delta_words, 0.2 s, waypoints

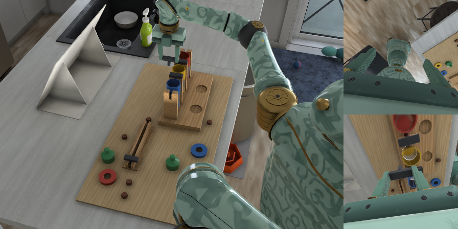R -6 846 1121, 0 100 -1, 97 0 -25, 49. L 47 686 306, 0 100 0, -40 0 92, 110. Base. Camera 1983, 0 71 70, 100 0 0

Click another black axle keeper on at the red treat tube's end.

R right 26 up 1 away 52 tipaway 1 ccw 1 close 13 L right 0 B500500500
